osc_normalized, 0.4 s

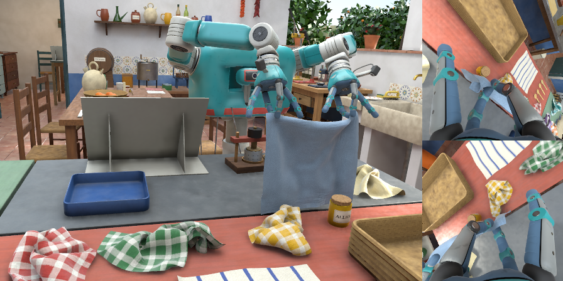R 681 -189 279, 49 -2 -87, -87 -6 -49, 0, tips 0 -7 124, 76 0 122, 0 5 126, -75 0 122. L 702 30 282, 63 -10 -77, 78 6 63, 0, tips 0 4 125, 85 0 118, 0 -6 123, -83 0 119. Base. Camera 1489 -644 452, -91 32 -26, 32 95 4

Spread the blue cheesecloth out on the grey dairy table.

[-0.185, 0.007, -0.182, 0.010, 0.136, -0.009, 1.00, 0.000, 0.000, 0.000, 0.000, 0.000, 0.000, 0.000, 0.000, 0.000, 0.000, 0.000, 0.000, -0.184, 0.023, -0.181, 0.011, 0.136, 0.022, 0.99, 0.000, 0.000, 0.000, 0.000, 0.000, 0.000, 0.000, 0.000, 0.000, 0.000, 0.000, 0.000, 0.000, 0.000, 0.000]
